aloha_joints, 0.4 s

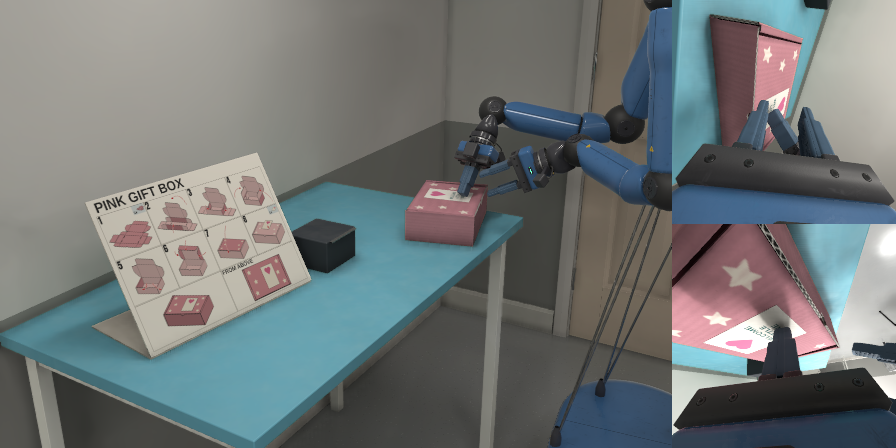R joints -12 10 91 32 -83 -62, 519 1 93, 15 57 -81, -97 25 0, 0. L joints -50 -16 110 -59 -63 -19, 445 43 135, 90 12 -42, 42 5 91, 40. Torso joints 717. Base. Camera 16 1783 697, 41 -84 -35, -90 -43 -2
[-0.875, -0.272, 1.918, -1.032, -1.099, -0.338, 0.43, -0.217, 0.167, 1.593, 0.556, -1.456, -1.078, 0.00, 0.717, 0.000, 0.000, 0.000]

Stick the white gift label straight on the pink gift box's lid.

[-0.877, -0.272, 1.920, -1.033, -1.101, -0.338, 0.43, -0.133, 0.144, 1.754, 0.575, -1.622, -1.070, 0.27, 0.717, 0.000, 0.000, 0.000]
